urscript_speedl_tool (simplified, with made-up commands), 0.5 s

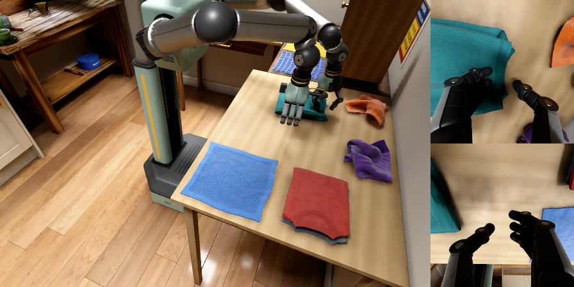R 276 599 751, -1 100 0, -30 0 -95, 26, tips 0 -23 145, 23 20 147, 0 21 147, -23 21 147. L 476 672 923, 9 99 -4, 95 -10 -30, 37, tips 0 28 145, 23 -26 146, 0 -26 146, -23 -26 147. Base. Camera 1508, 0 70 72, 100 -1 0

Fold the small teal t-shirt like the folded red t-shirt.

right: speedl(in_tool([0.000, 0.000, 0.000, 0.00, 0.00, 0.00]), a=5)
right: rq_move(202)
right: set_thumb([0.000, 0.000, 0.000])
right: set_index([0.000, 0.000, 0.000])
right: set_middle([0.000, 0.000, 0.000])
right: set_ring([0.000, 0.000, 0.000])
left: speedl(in_tool([-0.001, 0.001, -0.053, 0.07, 0.00, 0.00]), a=5)
left: rq_move(202)
left: set_thumb([0.000, -0.010, 0.000])
left: set_index([0.000, 0.008, 0.000])
left: set_middle([0.000, 0.010, 0.000])
left: set_ring([0.000, 0.013, 0.000])
set_base([0.000, 0.000, 0.000])
